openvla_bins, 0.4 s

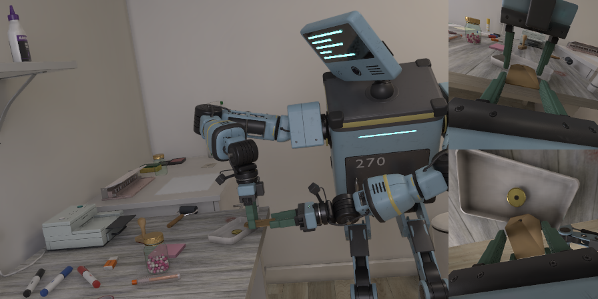R 87 212 1449, 15 98 16, 16 -18 97, 65. L 149 210 1439, -96 18 20, 16 -18 97, 60. Camera 494, -14 -98 -16

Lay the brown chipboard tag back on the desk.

128 128 128 128 128 128 127 128 128 128 128 128 128 117
